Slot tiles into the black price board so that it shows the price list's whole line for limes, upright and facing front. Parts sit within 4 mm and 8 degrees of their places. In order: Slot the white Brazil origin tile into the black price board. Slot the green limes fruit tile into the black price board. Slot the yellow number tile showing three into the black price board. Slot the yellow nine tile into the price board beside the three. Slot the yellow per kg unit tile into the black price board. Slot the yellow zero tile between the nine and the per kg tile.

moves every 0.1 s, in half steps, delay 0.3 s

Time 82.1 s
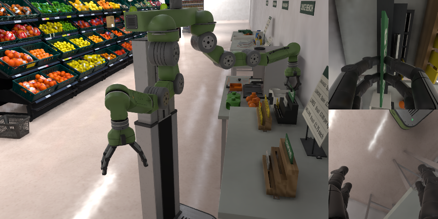C520 R458637474500600500595500531126t518426647i518574647m482574647r482426647e487597542 L698641698508600500403508523000t518507645i518491645m482491645r482507645e621583673

L493486499
L496484502
L496488502
hold
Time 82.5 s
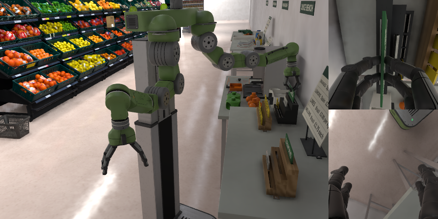C520 R459637474500600500595500531126t518426647i518574647m482574647r482426647e487597542 L697641698510599498403510523000t518507645i518491645m482491645r482507645e619585673

hold
hold
L498504499501500498500
L498508499
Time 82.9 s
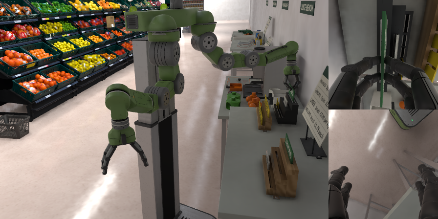C520 R459637474500600500595500531126t518426647i518574647m482574647r482426647e487597542 L697639698510599498403510523000t518507645i518491645m482491645r482507645e618584673

L498510499
L498510499
L500512500500500503500
L501516498502500507500
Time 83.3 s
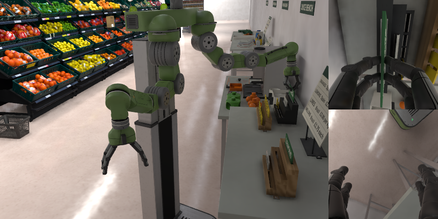C520 R459637474500600500595500531126t518426647i518574647m482574647r482426647e487597542 L697640698511599499403511523000t518507645i518491645m482491645r482507645e618585673

hold
L497516500
L497516500
hold
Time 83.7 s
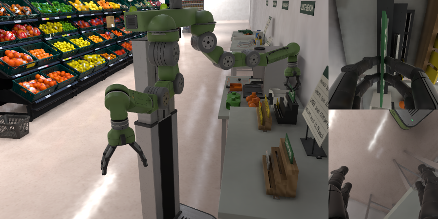C520 R458637474500600500595500531126t518426647i518574647m482574647r482426647e487597542 L698641698509600500403508523000t518507645i518491645m482491645r482507645e620584673

L494514501499500502500
L493504499498500493500r500490496
L492494501495500486500
L492488501496500489500
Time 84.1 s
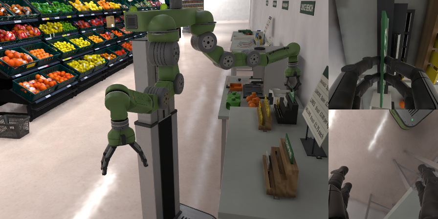C520 R458637474500600500595500531126t518426647i518574647m482574647r482426647e487597542 L698641698509600500403508523000t518507645i518491645m482491645r482507645e620583673

L494484501
hold
hold
hold
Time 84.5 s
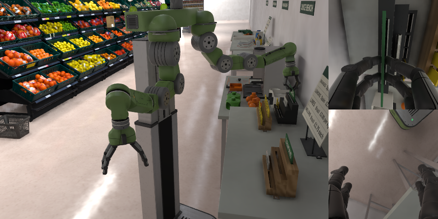C520 R459637474500600500595500531126t518426647i518574647m482574647r482426647e487597542 L697640698515599497404515522000t518507645i518491645m482491645r482507645e616588673

hold
L500502500502500504500
L500506500502500507500
L498510499
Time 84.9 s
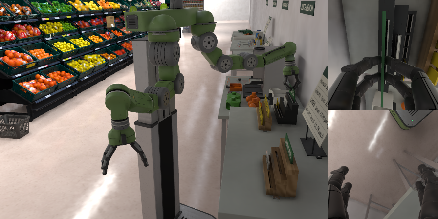C520 R459637474500600500595500531126t518426647i518574647m482574647r482426647e487597542 L697639698515599497404515522000t518507645i518491645m482491645r482507645e616587673

L498512499502500501500
L500512500502500504500
L500510500502500507500
L500506500
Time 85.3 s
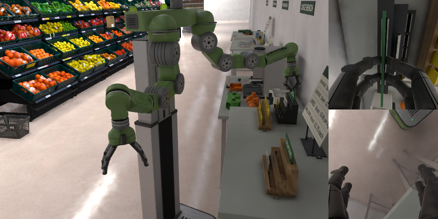C520 R459637474500600500595500531126t518426647i518574647m482574647r482426647e487597542 L698641697512599498403512522000t518507645i518491645m482491645r482507645e618586673

hold
hold
hold
hold
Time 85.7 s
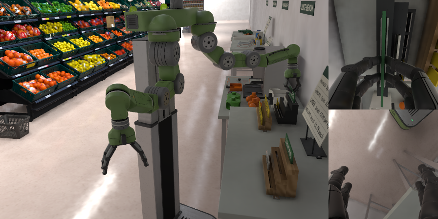C520 R459637474500600500595500531126t518426647i518574647m482574647r482426647e487597542 L698644697509600500403508523000t518507645i518491645m482491645r482507645e620584673

hold
L496496499
hold
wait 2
L497502500500500503500t500497499i500507498m500507498r500494498
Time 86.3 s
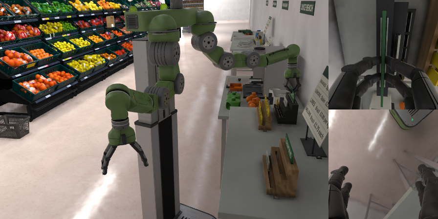C520 R459637474500600500595500531126t518426647i518574647m482574647r482426647e487597542 L698643697509600500403509523000t518507645i518491645m482491645r482507645e619585673

L500508500t500501500i500501500m500501500r500499500
L500510500500500503500i500499500m500499500r500501500
L498506499500500503500t500501500i500498500m500498500r500501500
L498502499t500502499i500498499m500498499r500502499
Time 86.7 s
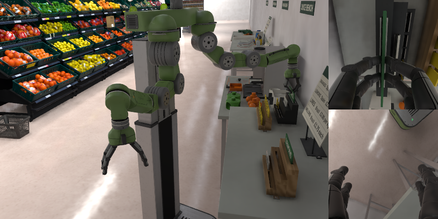C520 R459637474500600500595500531126t518426647i518574647m482574647r482426647e487597542 L698644698507600500403507523001t518508646i518491646m482491646r482508646e620584673

L498496499
L497492500t500501500i500499500
L497490500t500502501i500499501m500499501r500503501
L497486500t500502501i500498501m500498501r500503501
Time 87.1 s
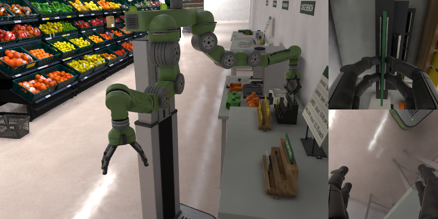C520 R459637474500600500595500531126t518426647i518574647m482574647r482426647e487597542 L698646697506600500403506523005t518510645i518489645m482489645r482510646e621583673

L497480500t500503501i500498501m500498501r500503501
L496474499
L493464499
L483436502i500499500r500501500
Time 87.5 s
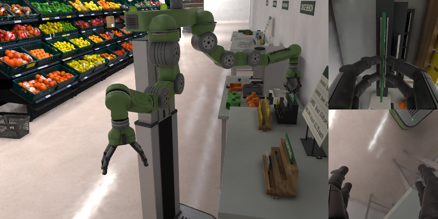C520 R459637474500600500595500531126t518426647i518574647m482574647r482426647e487597542 L698643698506600500403506523009t518512646i518487646m482487646r482512646e621582673

L471416505
L476440504
L488476503
hold
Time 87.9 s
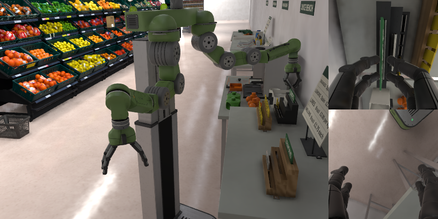C520 R459637474500600500595500531126t518426647i518574647m482574647r482426647e487597542 L696633698506600500403506523012t518514646i518486646m482486646r482514646e620580673

hold
hold
hold
L496498499t500503501i500497501m500496501r500503501
